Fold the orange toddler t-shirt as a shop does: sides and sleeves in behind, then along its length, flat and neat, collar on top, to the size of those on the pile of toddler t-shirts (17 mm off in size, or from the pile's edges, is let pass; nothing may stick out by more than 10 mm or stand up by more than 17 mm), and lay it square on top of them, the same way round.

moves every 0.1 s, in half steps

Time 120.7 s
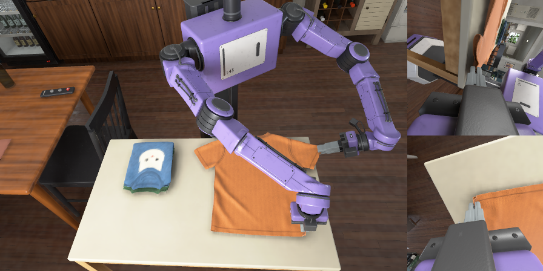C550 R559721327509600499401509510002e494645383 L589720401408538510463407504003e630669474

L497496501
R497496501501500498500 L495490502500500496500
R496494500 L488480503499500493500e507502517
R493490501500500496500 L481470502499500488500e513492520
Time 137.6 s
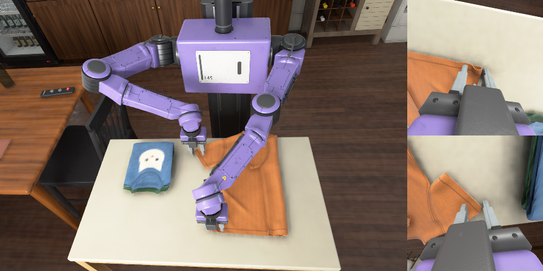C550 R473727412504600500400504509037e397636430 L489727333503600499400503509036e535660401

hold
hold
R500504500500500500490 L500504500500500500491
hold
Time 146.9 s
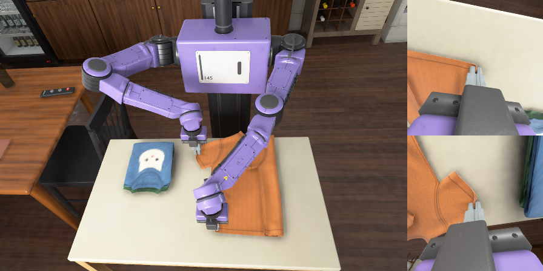C550 R473725412501600500400501509004e398634430 L488725333501600500400501509003e537660400

R504474502e502488501 L504474500
R504476502 L504478500
R504480502 L504484500
hold
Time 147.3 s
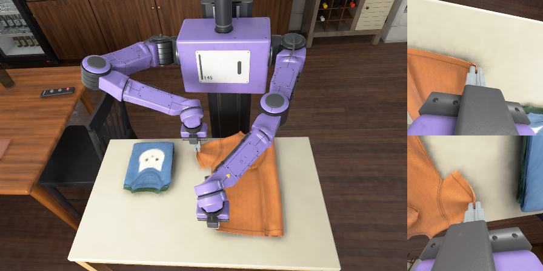C550 R473721412500600500400500509004e399632430 L489722333500600500400500509003e541658399

hold
hold
hold
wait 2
Re490524502
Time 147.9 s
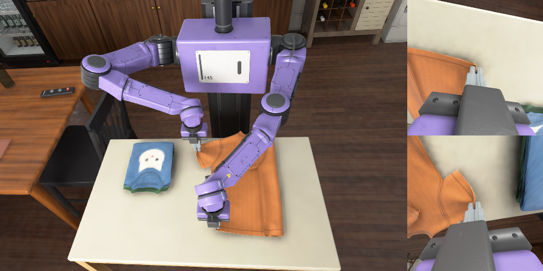C550 R474721412500600500400500509004e399632430 L489721333500600500400500509003e541658398

Re480550504
Re472574507
Re474584507
Re475588510
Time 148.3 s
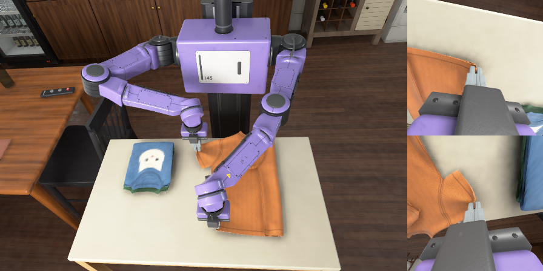C550 R474721413500600501400500509004e395641431 L489721333500600500400500509003e541658398

Re481588511 Le502502501
R500500500e485584513
R503494499 L503498499499500502500
R507486499499500502500 L503496499501500503500
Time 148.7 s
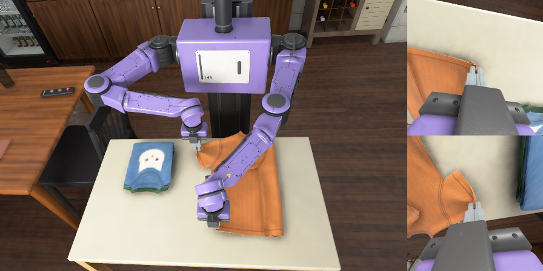C550 R474720412500600500400500509004e393653433 L489721333500600500400500509003e541658398

R516474499 L505494498500500504500
R525464499498500504500 L509492500501500507500
R532458498 L512490499501500512500
R537458498500500504500 L513488500500500513500
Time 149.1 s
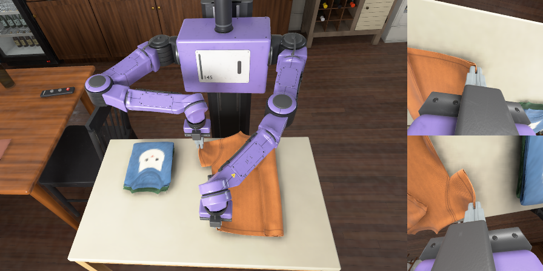C550 R477716412499600500400499509004e396651430 L490720333497600500400497509003e546658397

R542458496 L514488498502500514500
R546458496502500505500 L516488499502500514500
R548460497 L516490499502500514500
R550462498502500505500 L516490499501500516500
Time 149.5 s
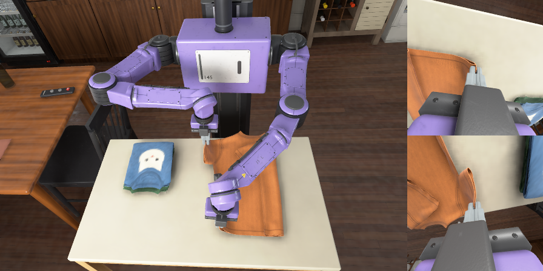C550 R484709412496600500400496509004e403645424 L493718333489599501401489509003e554658395

R550464498e552470470 L516492499503500517500
R553466497500500504500e554472471 L518492500503500517500
R553468497500500504500e558474473 L518492500502500519500
R554468495500500504500e561472474 L518492500502500519500
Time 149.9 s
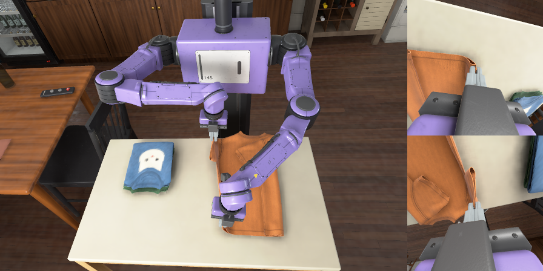C550 R492704411494600501401494509004e411640420 L495717332480598502403480509003e561658394

R555470496500500504500e565474476 L519492498502498519500
R557472497500500504500e566474479 L519492498502498519500
R557476497500500504500e570476480 L519494498502500519500
R557482497500500504500e569480482 L519496498502500519500
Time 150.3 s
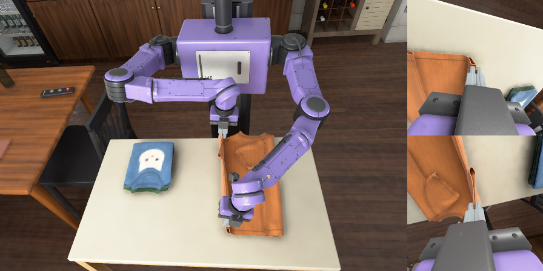C550 R501700410491600501401491509004e421636416 L498716332470595503405470508003e569660394

R560492496500500504500e570486483 L521498499502500519500
R560502496500498504500e570496483 L521500499502500519500
R558512495500500504500e570502485 L521502499502500519500
R558520495500500504500e571510486 L519504498500500518500
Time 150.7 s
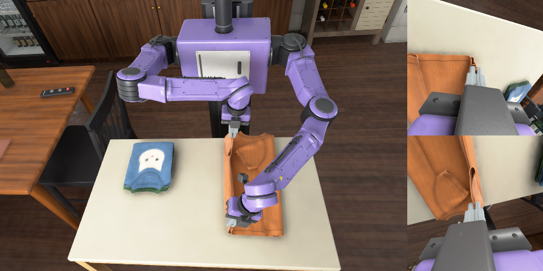C550 R510700410488599501401488508004e431634414 L501716332461592504408461508003e575662395

R555524496500500504500e568512489 L518508500500500518500
R555526496500500504500e567516490 L519506498500500518500
R555528498500498504500 L518508500502500519500
R555530498500500504500 L519508498502500519500
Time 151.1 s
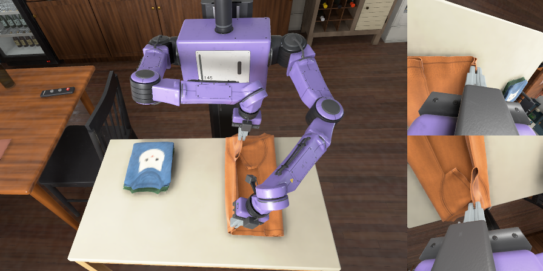C550 R518704409485599501401485508004e442636412 L504717332452588504412452508003e580665396

R553534497500500504500 L516508499503500517500
R551534496500500504500 L518510500501500516500
R551536496500500504500e562526501 L516510499501500516500
R548538497500500504500e559532502 L516512499501498516500
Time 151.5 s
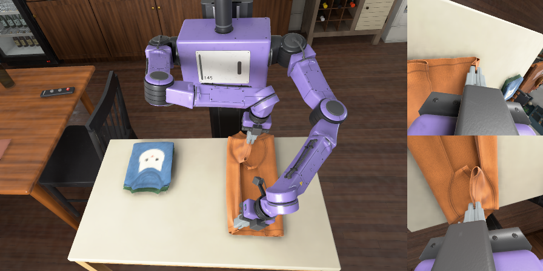C550 R526709408483598502402482508004e452639412 L507719332445583505417445507003e584668397

R546540496e555544502 L516512499501500516500
R544542497498500504500e549546504 L514510498502500514500
R539544497e548538506 L513512500500500513500
R534542499499498502500e541532507 L511510501501500512500
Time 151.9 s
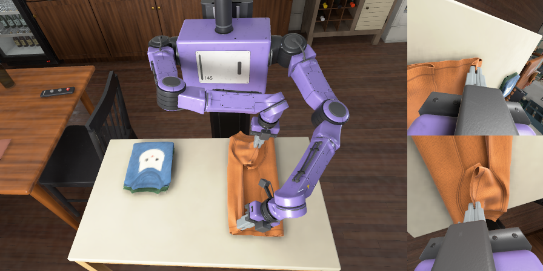C550 R533716408480598502402480508004e460645412 L509720331439579505421439507003e587671399

R528538498499498502500e537528507 L509510500
R521530499 L507508499501500507500
R513520500
R506512501500500500500
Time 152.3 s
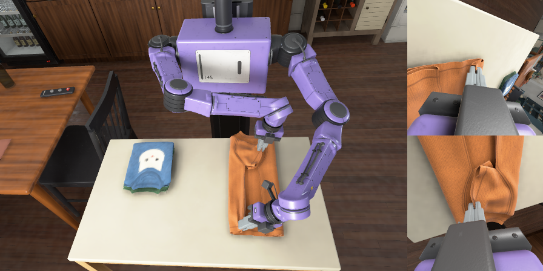C550 R536720408479598501402479508004e465649413 L510722331436577505424436506003e588672400

hold
hold
R500500500
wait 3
R503500499 L503498499
R504500500 L504498500
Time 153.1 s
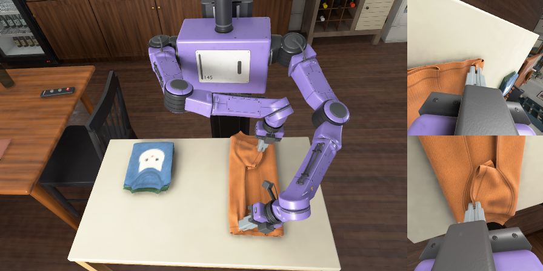C550 R536721408480598502402479508004e465649413 L510722331436577505424436506003e588672400

R509500500 L509500500499500502500
R512500499 L512500499
R513500500 L514500498500500504500
R516500499 L516500499
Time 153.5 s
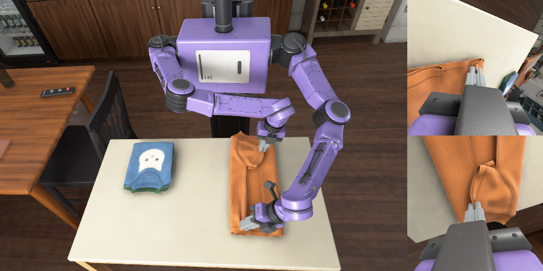C550 R538721407479598502402479508004e467649414 L511722331435576505424435507003e589672400

R516500499 L516500499
R514500498 L516500499501500503500
R512500499 L513498500
R509500500 L512500499501500503500
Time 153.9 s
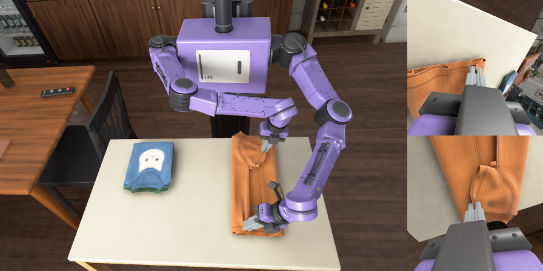C550 R540721407479598502402479508004e469649415 L514722331434575506425434506003e591672401

R506500501
hold
hold
hold
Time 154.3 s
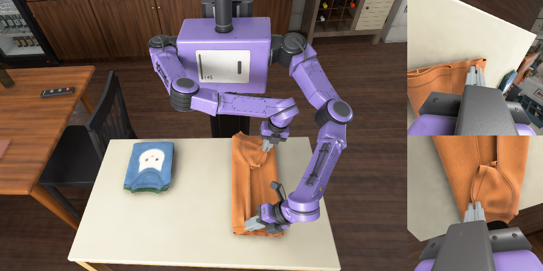C550 R541721407479598502402479508004e470649415 L515722331433574506426433506003e591672401

R500500500500500500524 L500500500500500500523
hold
hold
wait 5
R509500500499500493500 L506498501
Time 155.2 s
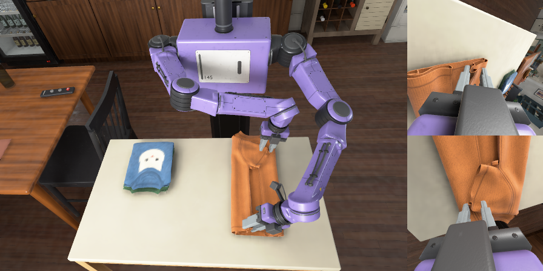C550 R541721407479598502402479508028e470649415 L515722331433574506426433506026e591673401

R518502500498500486500e484516497 L513498500
R528502498498500477500 L523498498
R532500498499500470500 L530498497
R527496495498500472500 L533496496500500496500
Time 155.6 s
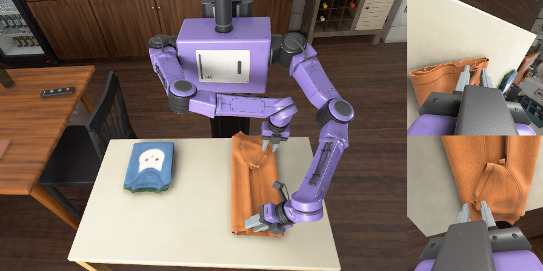C550 R544721407489599501401489508028e468652414 L517722331433574506426433506026e593672402

R516488494497500479500 L535490497499500488500e516492503
R508476493498500486500 L532478498497500474500
R500466491498500490500 L530468499496500462500
R496458489 L530462499497500456500
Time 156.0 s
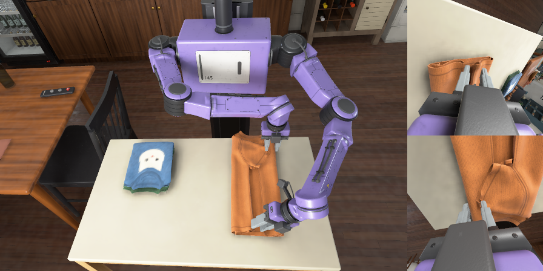C550 R546718406498600500400498508028e464652413 L523719330441581505420441507026e595669401

R490458488 L527462500497498456500
R485460486501500498500e482484496 L527462500498500459500
R481462484 L526464502497500461500
R475464483 L525466503498500463500
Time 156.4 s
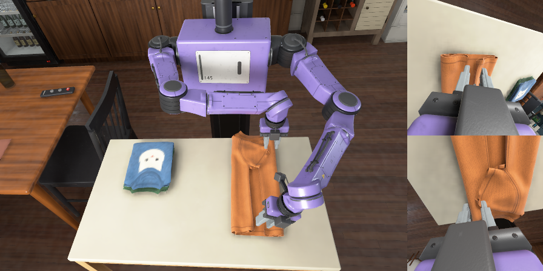C550 R544712404500600500400500508028e461649412 L527714330460592503409460507026e594662399

R467464482 L524468505497500465500e492466494
R460464481 L523468507498500468500e490472493
R456466476 L523470507497500470500
R453468477 L519470507498500472500
